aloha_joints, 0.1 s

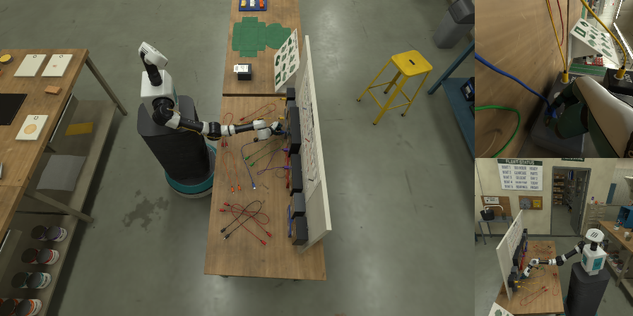R joints 51 3 53 43 -58 -113, 747 -174 58, 75 -9 -65, 10 99 -2, 2, tips 18 35 123, 16 60 125, 7 45 63, -10 43 56, -22 42 50. Torso joints 324. Base. Camera 393 -1133 1562, 1 47 -88, 99 -12 -5
[0.887, 0.059, 0.917, 0.753, -1.005, -1.974, 0.02, 0.018, 0.035, 0.123, 0.016, 0.060, 0.125, 0.007, 0.045, 0.063, -0.010, 0.043, 0.056, -0.022, 0.042, 0.050, 0.324, 0.000, 0.000, 0.000]

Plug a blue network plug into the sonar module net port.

[0.893, 0.059, 0.904, 0.757, -0.999, -1.980, 0.00, 0.019, 0.049, 0.118, 0.019, 0.045, 0.120, 0.007, 0.044, 0.063, -0.010, 0.043, 0.056, -0.022, 0.042, 0.050, 0.324, 0.000, 0.000, 0.000]
